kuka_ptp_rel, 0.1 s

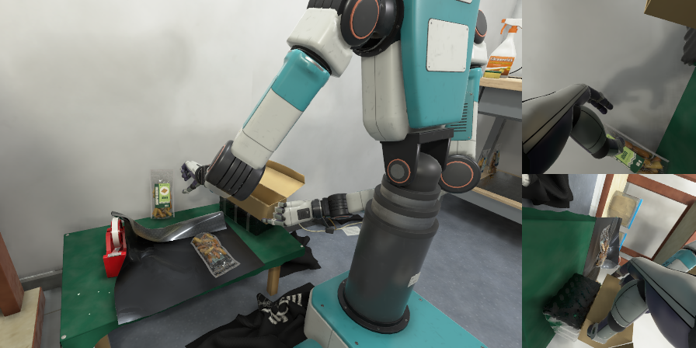R joints -8 -2 -29 81 -69 22 -31, 348 121 97, 92 21 -34, -22 97 0, 58, tips 15 -6 122, 16 101 119, 7 33 70, -8 28 65, -16 31 56. L joints 22 34 -30 77 -59 -26 66, 622 344 138, 53 46 -72, -85 34 -40, 55, tips 15 -13 122, 24 -82 123, 7 -83 123, -8 -31 79, -18 -32 70. Torso joints 137. Camera -305 608 622, 76 -49 -42, -51 -86 6

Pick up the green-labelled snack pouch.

R: GRIP(43.1)
L: PTP_REL {A1 0.63, A2 -1.02, A3 0.88, A4 -2.64, A5 -3.92, A6 1.60, A7 3.16}
L: GRIP(54.6)
